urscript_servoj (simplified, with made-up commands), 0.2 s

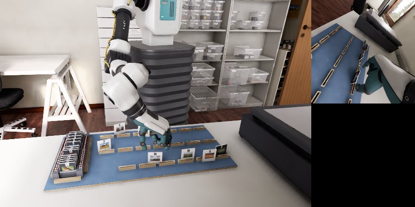R joints 28 19 73 52 -89 -69, 517 -282 78, 0 0 -100, 40 92 0, 35, tips 15 12 124, 15 81 126, 7 43 74, -10 40 66, -21 39 60. Torso joints 388. Base. Camera 999 -535 460, -82 42 -39, 45 89 2
servoj([0.4955, 0.3372, 1.2754, 0.9122, -1.5461, -1.2058])
rq_move(161)
set_thumb([0.015, 0.012, 0.124])
set_index([0.015, 0.081, 0.126])
set_middle([0.007, 0.043, 0.074])
set_ring([-0.010, 0.040, 0.066])
set_little([-0.021, 0.039, 0.060])
set_torso([0.388])
set_base([0.000, 0.000, 0.0000])

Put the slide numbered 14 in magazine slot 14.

servoj([0.4947, 0.3348, 1.2646, 0.9103, -1.5382, -1.2143])
set_thumb([0.015, 0.011, 0.124])
set_index([0.015, 0.082, 0.126])
set_little([-0.021, 0.039, 0.059])
set_base([0.000, 0.000, 0.0001])
